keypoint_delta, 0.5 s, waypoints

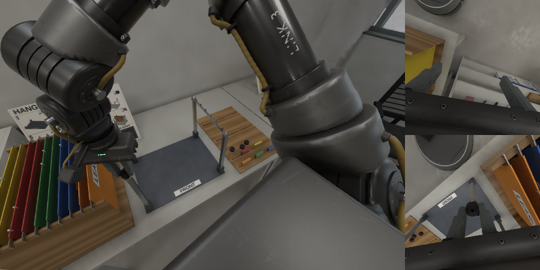R -207 365 211, 0 100 0, -99 0 -12, 24. L -569 340 -70, 0 100 0, -79 0 -62, 110. Base. Head -38 47. Camera 642, 0 73 68, 100 0 0

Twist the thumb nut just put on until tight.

R500500500474499466525499534 L499500500
